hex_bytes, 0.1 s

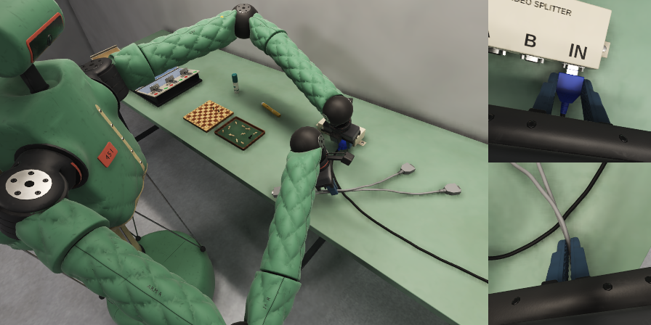R 192 726 563, 41 91 -6, -14 0 -99, 6. L 278 748 788, 28 92 29, 72 0 -70, 33. Camera 1577, -8 71 69, 99 11 0

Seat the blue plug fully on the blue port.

7FF80A7FE800800800F3C81F80480F7FC810809FFF
